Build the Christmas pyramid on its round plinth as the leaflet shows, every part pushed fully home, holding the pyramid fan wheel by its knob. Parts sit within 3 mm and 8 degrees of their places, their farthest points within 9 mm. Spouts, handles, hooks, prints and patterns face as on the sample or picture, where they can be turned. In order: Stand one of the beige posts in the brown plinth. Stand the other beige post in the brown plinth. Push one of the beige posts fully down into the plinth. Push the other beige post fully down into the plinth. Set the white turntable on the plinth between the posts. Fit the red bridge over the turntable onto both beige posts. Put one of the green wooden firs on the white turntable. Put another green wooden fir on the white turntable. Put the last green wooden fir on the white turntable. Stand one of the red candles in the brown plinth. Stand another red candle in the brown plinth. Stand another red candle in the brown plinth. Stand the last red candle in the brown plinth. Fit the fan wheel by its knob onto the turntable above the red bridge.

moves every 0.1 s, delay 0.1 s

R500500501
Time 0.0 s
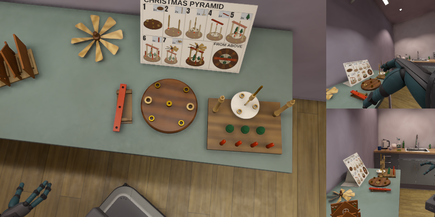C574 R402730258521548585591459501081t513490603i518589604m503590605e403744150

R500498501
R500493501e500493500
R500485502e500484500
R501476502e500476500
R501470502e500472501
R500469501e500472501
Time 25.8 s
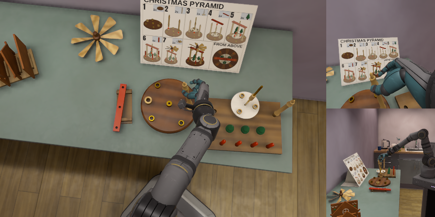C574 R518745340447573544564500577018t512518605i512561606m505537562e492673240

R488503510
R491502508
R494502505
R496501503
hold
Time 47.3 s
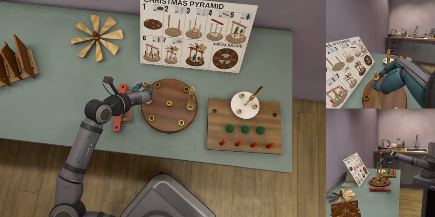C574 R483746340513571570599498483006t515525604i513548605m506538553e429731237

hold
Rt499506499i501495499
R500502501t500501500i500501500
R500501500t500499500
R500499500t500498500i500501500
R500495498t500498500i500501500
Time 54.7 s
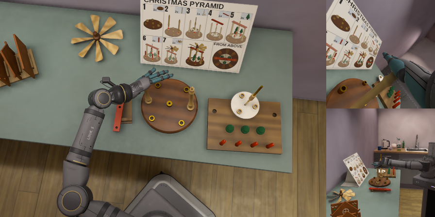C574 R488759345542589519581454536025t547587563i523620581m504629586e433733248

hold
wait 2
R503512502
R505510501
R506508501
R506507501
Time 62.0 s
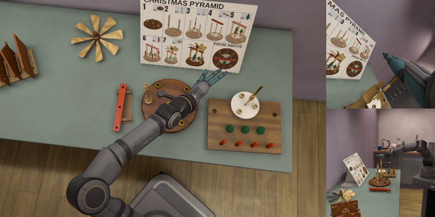C574 R537746338532588534577454545025t547587563i523620581m504629586e451697253

R528491495511517510500
R526493496511518510500
R523493496511517510500
R521494497510516509500
R519494497508514508500
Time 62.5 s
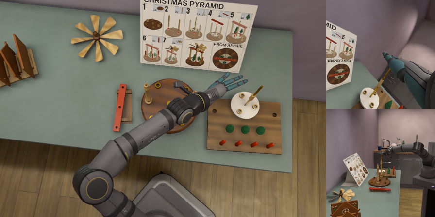C574 R548743337529587541591462516025t547587563i523620581m504629586e453702260

R513496498505510505500
hold
hold
hold
hold
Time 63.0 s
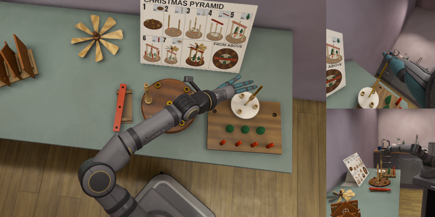C574 R552742336528586542594466507025t547587563i523620581m504629586e454704262

Rt508494503i498496504m500493506
Rt519473517i495487513m499466519
Rt512447532i492478518m500425508
Rt484427539i492477516m501419477
Rt451425527i495480511m502443462
Rt457449512
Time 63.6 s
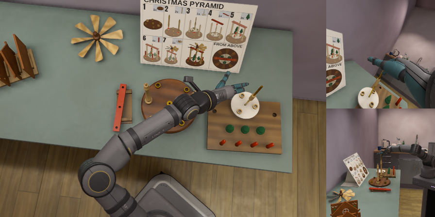C574 R552742336528586542594466507038t545518604i513595601m504541578e454704262

Rt469471500
Rm501498494
Rt493495498m500500495
hold
hold
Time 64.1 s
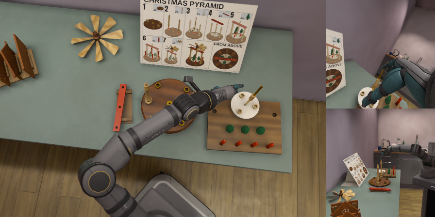C574 R552742336528586542594466507061t513490603i513590603m505536563e454704262

hold
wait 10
R508504497503504502500t500511502i500489502
R517509494505508505500t500516502i500484502
R525514491508513507500t500516501i500484501
R529516490510515509500t500512500i500488500e513512518
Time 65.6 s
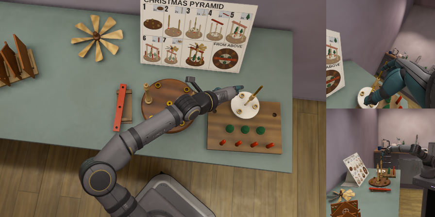C574 R555743335528585544595469500044t513500605i513577605m505537562e456705265

R530517489511517510500t500511500i500490500e515514519
R530517489511517510500t500504500i500495500e517512518
R529516490511518510500t500502500i500499500
R529517490511518510500i500498500
R527519494510517510500t500505499i500494499m500500499
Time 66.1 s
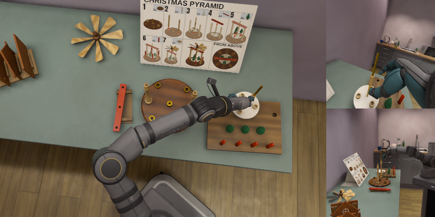C574 R568751331528582550595485472029t513511605i513567605m505537562e463710273

R525521498510516509500t500503500i500498500m501500500
R518520504507512507500t500505500i500496500
R512518507505508504500t499500500i500502500
R506511506t500499500
Rm499500500
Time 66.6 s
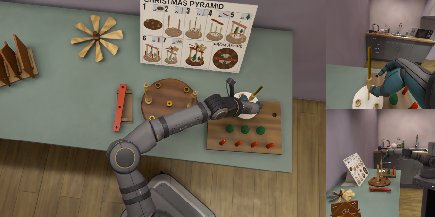C574 R577759331529579554589499454023t513515604i513563605m506537562e471716278

Rt500499500
hold
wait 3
R498499500
hold
hold
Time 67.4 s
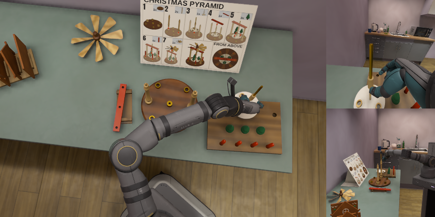C574 R577759331529579555588500453025t513514604i513565605m505537562e471716278

hold
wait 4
R505510507t500505500i500496500
R509519512500500501500
R509520513t500505500
R505512508t500504500i500496500
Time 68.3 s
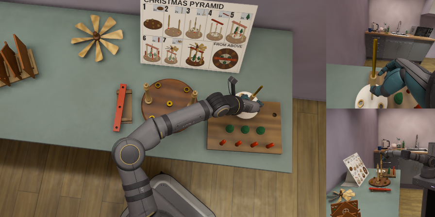C574 R579765335528579554588500453019t513518604i513562605m505537562e474719280

R501504504t500504500
R500501501t500504500i500497500
Rt500504500i500497500
Rt500504500i500497500
Rt500504500i500497500
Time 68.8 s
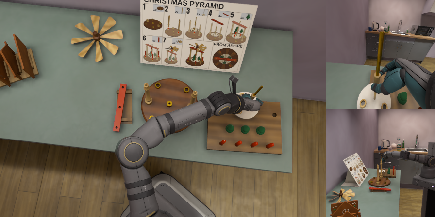C574 R580766335528579555588500453012t513523605i513558605m505537562e475720281

Rt499504500i499497500
Rt499504500i499497500
Rt500504500i500496500
Rt500505500i500496500
Rt500503500i500496500
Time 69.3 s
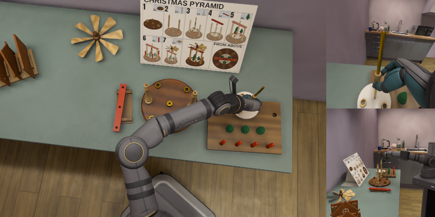C574 R580766335528579555588500453005t512528605i513554605m505537562e475720281

Rt500503499i500497499
Rt501507497i501493498m500500498
Rt501511496i502490497m501500497
hold
Ri501490497m500500497
Ri501490497m500500497
hold
Rm500500497
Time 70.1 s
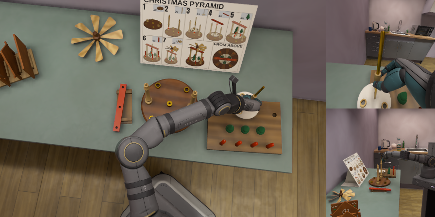C574 R580766335528579555588500453003t512529604i513553605m506537557e475720281

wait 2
R500493500t502513496i502488496m500500498
R499486501m500500498
R497477506i502487496
R494470513m500501499
R489466522m500501499
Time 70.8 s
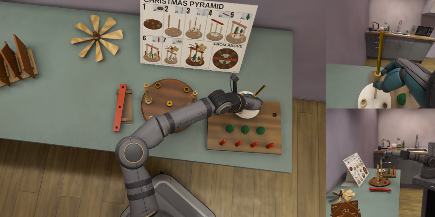C574 R579761336528579554588501453003t512529604i513553605m506537554e475719280

R485464529500499499500
R478467536500498499500
R472470539
R464474539500497500500
R456479535500496500500e494503499
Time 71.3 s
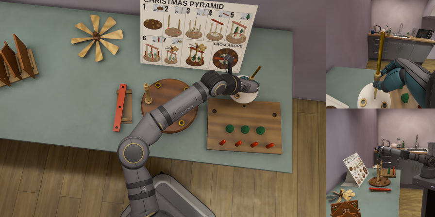C574 R569746352528579555589500455003t512529604i513553605m506538553e476719281

R448484528500494500500e484501496
R442489522501493500500e474502492
R438493514501491500500
R436496507500491500500
R435499501500489500500
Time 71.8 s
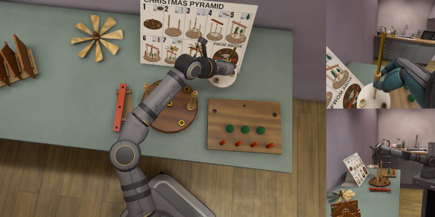C574 R545742361522579558594500465003t512529604i513553605m506538553e465719277

R436501495500488500500
R438504488500487499500
R441505481499486499500
R447507473499485499500e459492457
R454508467499485500500
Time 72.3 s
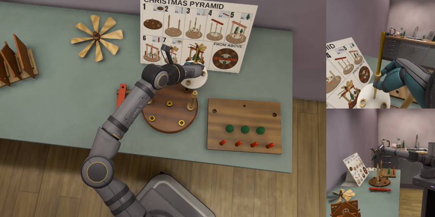C574 R518744356511579561599499484003t512529604i513553605m506538553e446716262

R464511463500485500500
R471513462500487500500
R480516466499488500500
R485517471499490499500
R491517479499493500500
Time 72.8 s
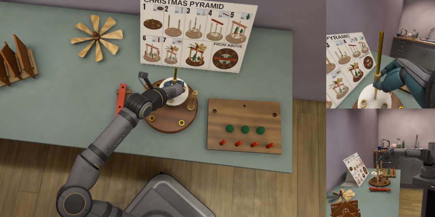C574 R506749342500579562600499502003t512529604i513553605m506538553e437709243

R494515486500495500500
R497511493
R498507497
hold
R500501500499500500500
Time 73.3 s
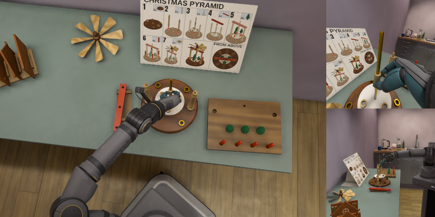C574 R504755337496579562600498508003t512529604i513553605m506538553e437707239

hold
hold
R500499500
hold
R500500500
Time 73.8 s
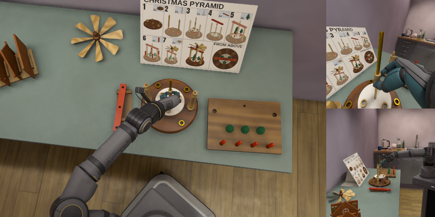C574 R504755337496579561600498508003t512529604i513553605m506538553e437707240

R501501499500499500500
R502501499
R502501499
hold
hold
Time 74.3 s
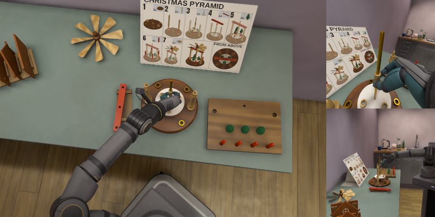C574 R504756337496579561600498509003t512529604i513553605m506538553e437706240

hold
hold
hold
hold
R501499500
